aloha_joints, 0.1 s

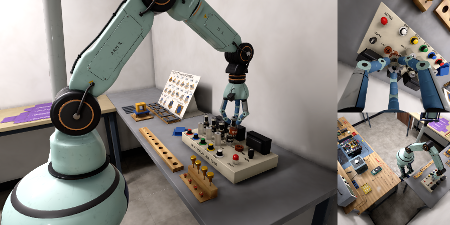R joints 2 28 91 0 54 -99, 523 -16 188, -1 0 -100, -12 99 0, 23, tips 0 -18 146, 17 10 146, -18 10 146. Torso joints 284. Base. Camera -5 -586 493, 38 86 -33, 91 -42 -5
[0.029, 0.487, 1.595, 0.001, 0.938, -1.720, 0.16, 0.000, -0.018, 0.146, 0.017, 0.010, 0.146, -0.018, 0.010, 0.146, 0.284, 0.000, 0.000, 0.000]

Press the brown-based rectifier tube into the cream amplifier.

[0.046, 0.568, 1.524, -0.002, 0.922, -1.759, 0.06, 0.000, -0.003, 0.139, -0.002, -0.001, 0.135, 0.002, -0.001, 0.135, 0.284, 0.000, 0.000, 0.000]
